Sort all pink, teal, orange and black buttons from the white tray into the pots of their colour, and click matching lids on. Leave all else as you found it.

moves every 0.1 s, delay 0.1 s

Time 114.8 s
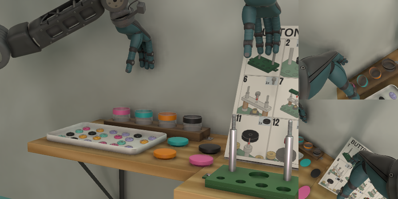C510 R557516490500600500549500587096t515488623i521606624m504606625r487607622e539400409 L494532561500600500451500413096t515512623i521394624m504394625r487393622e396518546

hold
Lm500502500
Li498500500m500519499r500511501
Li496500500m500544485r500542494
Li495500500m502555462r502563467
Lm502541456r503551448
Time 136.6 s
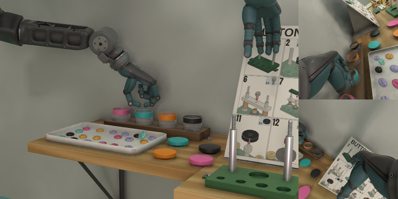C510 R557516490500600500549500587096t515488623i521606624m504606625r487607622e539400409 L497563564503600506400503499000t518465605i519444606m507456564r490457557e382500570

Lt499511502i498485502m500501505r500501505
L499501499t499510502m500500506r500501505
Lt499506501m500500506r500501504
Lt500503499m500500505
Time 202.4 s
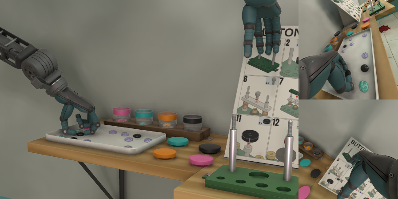C510 R557516490500600500549500587096t515488623i521606624m504606625r487607622e539400409 L454579546501600500400501492010t517472606i518437608m506457574r490460566e353489573

L500485501t500497500m500500497
L501479501m500500497r500500497
L500477500i500503499m500500497r500500497e498487507
L500480500r500499498
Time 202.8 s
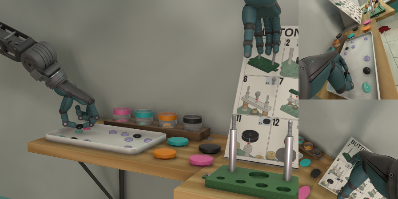C510 R557516490500600500549500587096t515488623i521606624m504606625r487607622e539400409 L453572546501600500400501492006t517469606i518439607m507456570r490460562e352487574

L500488500t500499499i500502500r500499499
Lt500496500i500503501m500500506r500500505
Lt500496501
Lt500496501i500504501
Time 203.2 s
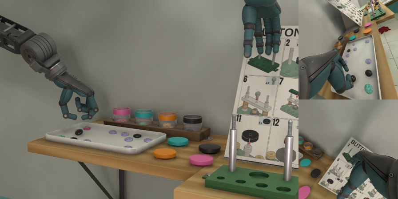C510 R557516490500600500549500587096t515488623i521606624m504606625r487607622e539400409 L453568546501600500400500492002t517466606i518442607m507457571r490459563e351484576

Lt500497500i501505500
Lt500497500i501505500
hold
Lt500506500i499491500
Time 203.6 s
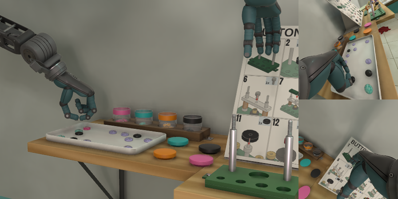C510 R557516490500600500549500587096t515488623i521606624m504606625r487607622e539400409 L453568546501600500400500492000t518463606i519447608m507457574r490460566e351484576

L498503501500497500500t499515501i497480500
L497505503500494500500
L496507503500490500500t499510501
L496508503500487500500t500504499
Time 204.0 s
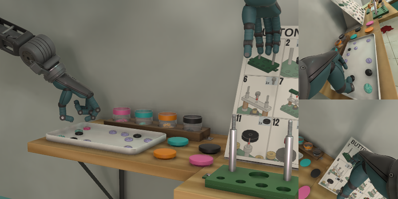C510 R557516490500600500549500587096t515488623i521606624m504606625r487607622e539400409 L452569547501600500401500486018t517476607i517430608m507456574r490460566e350485575

L496509502500488500500t500501499
L497509502500491500500
L499506501
hold
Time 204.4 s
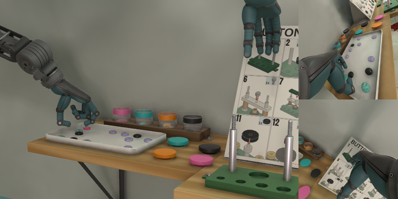C510 R557516490500600500549500587096t515488623i521606624m504606625r487607622e539400409 L451573548500600499404500471020t517478607i517428608m507456574r490460566e348490572

hold
L500500500
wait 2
L503507501
L505513502
L505514501
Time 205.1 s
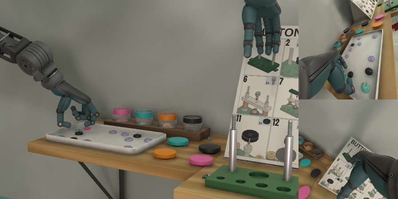C510 R557516490500600500549500587096t515488623i521606624m504606625r487607622e539400409 L451574548500600500404500471020t517478606i517428608m507456574r490460566e349491571

L502510501t501495500i501505500
L500507501
Li501505500
L499502499t500498500i500505500
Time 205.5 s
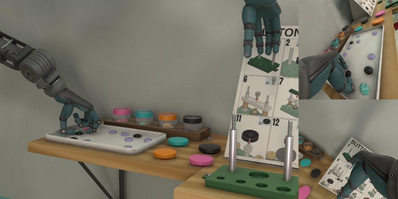C510 R557516490500600500549500587096t515488623i521606624m504606625r487607622e539400409 L453578548500600500404500471017t517475607i517430608m507456574r490460566e351493570

L498502499i500505500
Lt500499500i500505500
Lt500498500i501505500
Lt500497500i501505500
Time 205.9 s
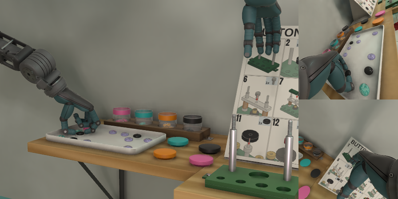C510 R557516490500600500549500587096t515488623i521606624m504606625r487607622e539400409 L453579548501600500404501472011t517472606i518436608m507456574r490460566e351493570

Lt500500499i500501500
L499498499t500498499i500502499m500500498r500500498
L499493499t500497498i500503498m500500497r500500497
L499485500t501496499i501504499m500500497
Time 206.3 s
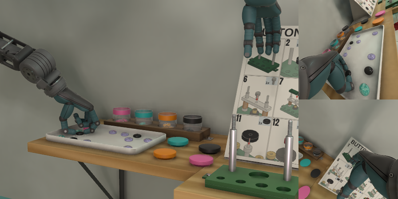C510 R557516490500600500549500587096t515488623i521606624m504606625r487607622e539400409 L453578548501600500404500471009t517471606i518438608m507456574r490460565e350493570

L500479501m500500497r500500497e498489506
L500478501t500497499i501504499m500500497r500500497e498488506
L500480500t499496499i500505498m500500497e498490505
L500488500m500500497r500499497
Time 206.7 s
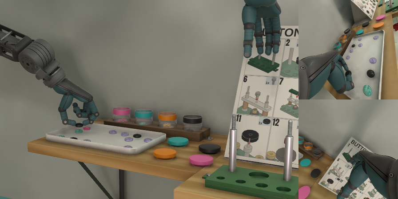C510 R557516490500600500549500587096t515488623i521606624m504606625r487607622e539400409 L453571548501600500404500471007t518470606i518438608m507456570r490459561e349489572

L500496500
Li501505498m500500497r500499498
hold
L501499500
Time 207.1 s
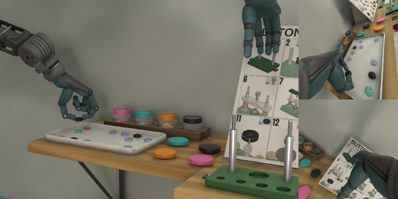C510 R557516490500600500549500587096t515488623i521606624m504606625r487607622e539400409 L453568548501600500404500472007t518470607i518438608m507456567r490458558e349488573

L508495499
L517490498
L533489496501500500500
L546490494
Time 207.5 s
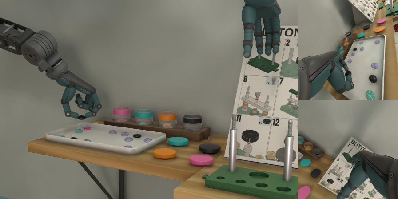C510 R557516490500600500549500587096t515488623i521606624m504606625r487607622e539400409 L456566548501600500404500471007t518470607i518438608m507456565r490458558e352488574

L554492492501500499500e552513504
L556494493e554510501
L557496494502500499500e555510497
L558497494502500499500e554509493
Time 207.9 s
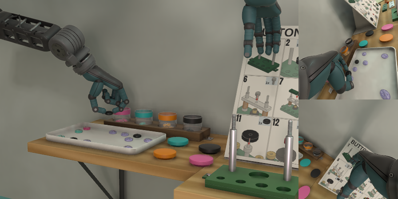C510 R557516490500600500549500587096t515488623i521606624m504606625r487607622e539400409 L476563545501600501404501471007t518470607i518438608m507456565r490458558e371493575

L558498494502500499500e553507491
L557498495502500499500e552504488
L557499497e550502485
L557500498501500498500e549500482
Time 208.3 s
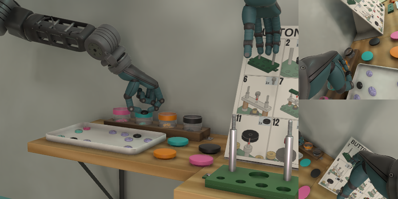C510 R557516490500600500549500587096t515488623i521606624m504606625r487607622e539400409 L497562543502600503404503472007t518470607i518438608m507456565r490458558e394496572

L555502500501500498500e547498480
L551503502e543497478
L540503506501500499500
L527503509t500497498i501503498m500499499r500499499
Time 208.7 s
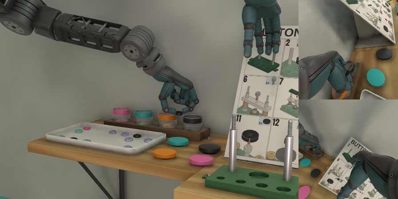C510 R557516490500600500549500587096t515488623i521606624m504606625r487607622e539400409 L523563543503600505404504472007t518470607i518438608m507456565r490458558e414495563

L512504507t500499499i500501499m500499500r500500499e508503491
Lt500501500i500499500m500501500r500501500
Lt500504500i500497500m500501501r500501501
Lt499506502i499495500
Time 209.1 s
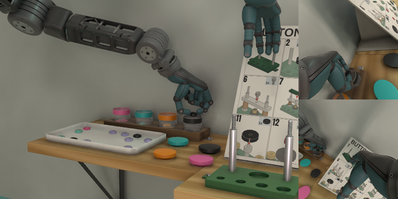C510 R557516490500600500549500587096t515488623i521606624m504606625r487607622e539400409 L530564545503600505404505472008t518470607i518438608m507456565r490458557e419495559

Lt499508500i499491500m500500504r500500504
Lt499505500m500500506r500501506
Lt500502499m500500506r500501506
Lt500500499m500500505
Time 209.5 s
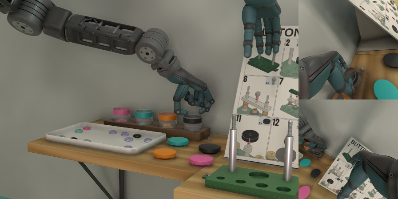C510 R557516490500600500549500587096t515488623i521606624m504606625r487607622e539400409 L530564545504600505404505472019t517478607i517430608m507457569r490459561e419496559

L499500500r500500502
L492499500
L483498501500501501500r500500501
L469498503500503502500
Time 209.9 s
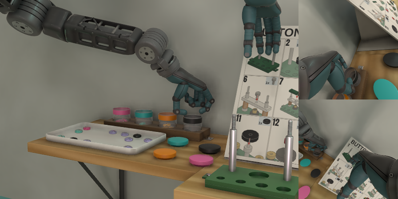C510 R557516490500600500549500587096t515488623i521606624m504606625r487607622e539400409 L529564545504600505404505472020t517478606i517428608m507457574r490460565e418496560

L459498505499504502500
L451499506498504503500
L448500506498505504500e457494523
L448501506499506504500e458490522
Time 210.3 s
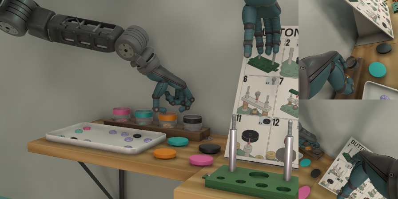C510 R557516490500600500549500587096t515488623i521606624m504606625r487607622e539400409 L513563547501600504403502476020t517478606i517428608m507457574r490460566e404496568

L448501506499506504500e458489519
L448502506498506504500e457489515
L448503506497506504500e457488512
L448504507498505504500e457487510
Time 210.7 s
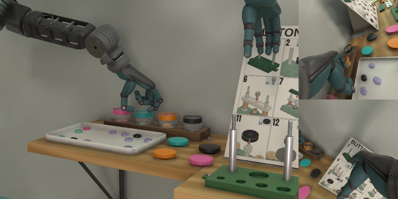C510 R557516490500600500549500587096t515488623i521606624m504606625r487607622e539400409 L494563549497600503401498483020t517478606i517428608m507457574r490460566e386492576

L448504507498505504500
L448505507498506505500
L449507507498506504500
L452511506499505504500
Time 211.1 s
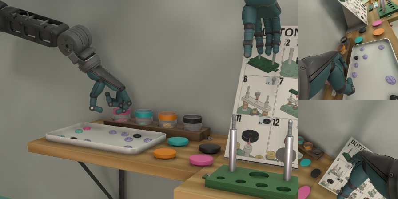C510 R557516490500600500549500587096t515488623i521606624m504606625r487607622e539400409 L470565552491600500401491492020t517478606i517428608m507457574r490460566e368486579

L457515504499504503500
L472517503499503502500
L486517502e494499499
L496511501
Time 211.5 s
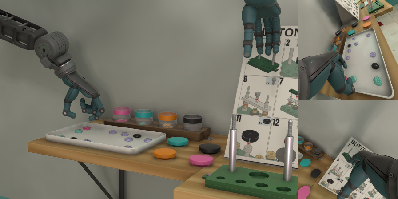C510 R557516490500600500549500587096t515488623i521606624m504606625r487607622e539400409 L452570554487599500401487499020t517478606i517428608m507457574r490460566e354483577

hold
L500501500
hold
hold
hold
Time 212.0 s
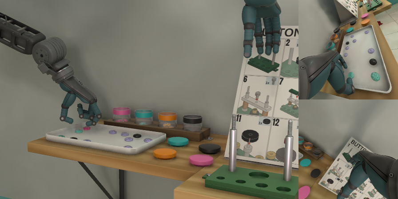C510 R557516490500600500549500587096t515488623i521606624m504606625r487607622e539400409 L451573554487599500401487499020t517478606i517428608m507457574r490460566e355483577

L504508500500497501500
L508516500500495501500
L510514500500496500500
L510506501500498498500
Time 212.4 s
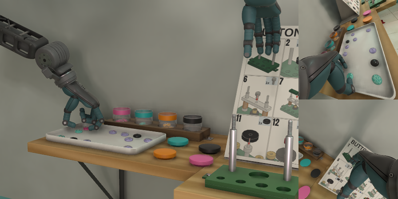C510 R557516490500600500549500587096t515488623i521606624m504606625r487607622e539400409 L453577554486599499401486495020t517478606i517428608m507457574r490460566e357486577

L510500502501499492500
L510499501501500486500
L509499499501500489500
L509500500500500495500
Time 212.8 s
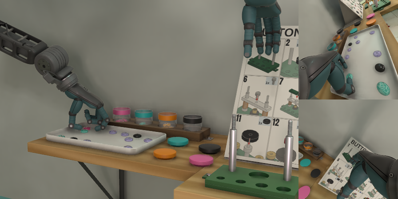C510 R557516490500600500549500587096t515488623i521606624m504606625r487607622e539400409 L458577555496600499400496493020t517478606i517428608m507457574r490460566e356489575

L503501500
L493502500
L490502499
hold
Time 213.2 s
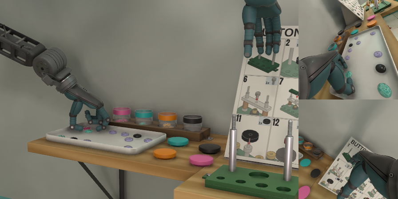C510 R557516490500600500549500587096t515488623i521606624m504606625r487607622e539400409 L458578554501600499400500493020t517478606i517428608m507457574r490460566e354490574

hold
hold
hold
L500500501
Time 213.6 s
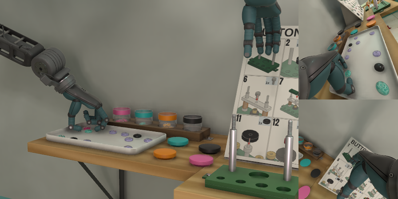C510 R557516490500600500549500587096t515488623i521606624m504606625r487607622e539400409 L457578554501600499400501493020t517478606i517428608m507457574r490460566e354490573

hold
L501501500
L502501500
L502502500
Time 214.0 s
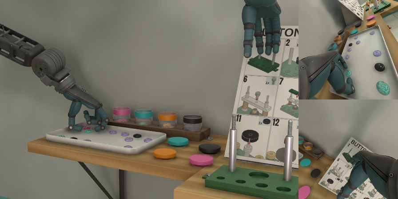C510 R557516490500600500549500587096t515488623i521606624m504606625r487607622e539400409 L458578554501600499400501493020t517478606i517428608m507457574r490460566e354490574

Lt500495500i500505500
L500502500
Li500505500
L499502500i501505500
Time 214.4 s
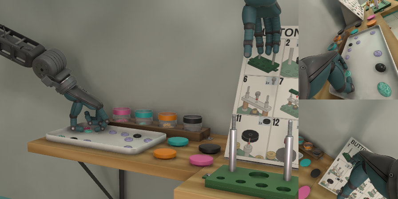C510 R557516490500600500549500587096t515488623i521606624m504606625r487607622e539400409 L458578555501600499400501493014t517474606i517432608m507457574r490460566e354490573

Li501505500
Lt501498500i501505500
Lt500497500i500505500
Lt500496500i500502500
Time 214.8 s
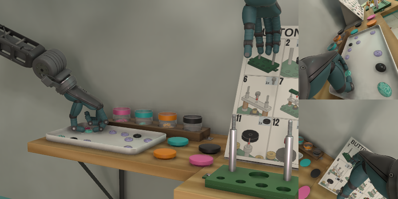C510 R557516490500600500549500587096t515488623i521606624m504606625r487607622e539400409 L458579555501600499400501493010t517472606i518437608m507457574r490460566e354490573

L499501499t500500499
L499498499t501498498i501503498m500500497r500500497
L499493500
L500485500t500497499i500504498m500500497r500500497
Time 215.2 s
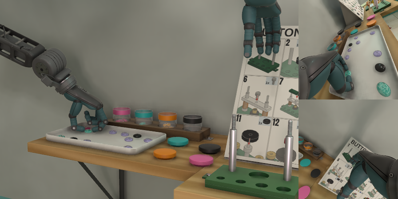C510 R557516490500600500549500587096t515488623i521606624m504606625r487607622e539400409 L458578554501600499400501493008t518471605i518438607m507457572r490460564e354490573

L500479501t500497500m500500497r500500497
L500478500i500504499m500500497
L500481500m500500497r500500497
L501488500m500500497r500499497
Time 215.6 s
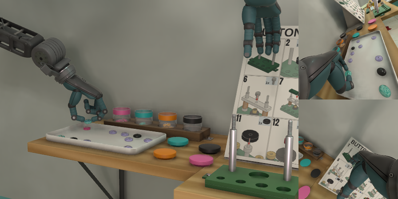C510 R557516490500600500549500587096t515488623i521606624m504606625r487607622e539400409 L458570555501600499400501493007t518470607i518438607m507457568r490460561e352487575

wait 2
Lm500499498r500499499
L501499500
L506494501e506495504
L514488503501500500500
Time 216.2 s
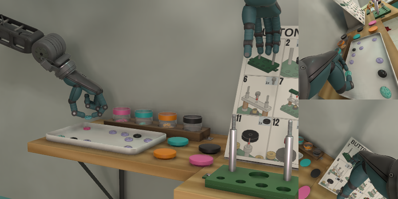C510 R557516490500600500549500587096t515488623i521606624m504606625r487607622e539400409 L458568555501600499400501493008t518470607i518438608m507456564r490458558e352486575

L529486506502500499500
L542488507502500499500
L551492509502500499500
L554495511503500498500
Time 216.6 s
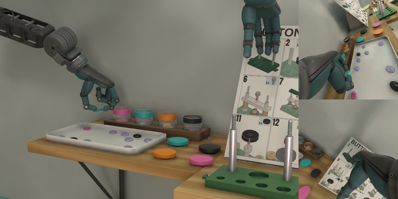C510 R557516490500600500549500587096t515488623i521606624m504606625r487607622e539400409 L469563557501600501400501493008t518470607i518438608m507456564r490458557e361485578

L553499512503500498500
L548502511e545502500
L538503510502500499500e536500499
L525504509t499498498i500503499
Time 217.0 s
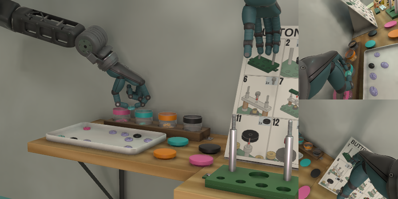C510 R557516490500600500549500587096t515488623i521606624m504606625r487607622e539400409 L490563561503600504400503494008t518470607i518438608m507456564r490458557e380488579

L511505505t500499500i500501500
Lt500501500i500499500
L500501501t500504500i500497499
Lt500506501i499494499
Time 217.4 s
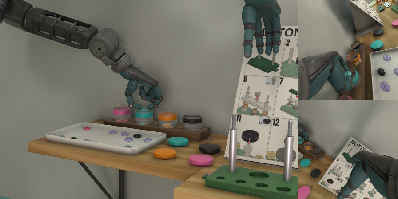C510 R557516490500600500549500587096t515488623i521606624m504606625r487607622e539400409 L497564564504600506400504494008t518470607i518438608m507456564r490458557e387488578

Lt499508501i499491500m500501504r500501504
Lt499505500m500501507r500501505
Lm500501507r500501506
L498500499t500500499m499500506r500501505
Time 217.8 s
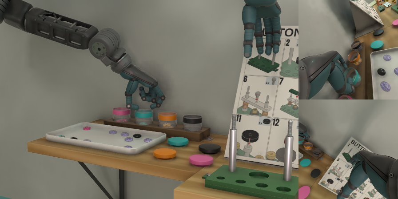C510 R557516490500600500549500587096t515488623i521606624m504606625r487607622e539400409 L497564564504600506400504494018t517477608i517431607m507456566r490459559e387488578

L492498495
L483497491499499501500
L470498485499498502500r500500501
L460499481498497503500
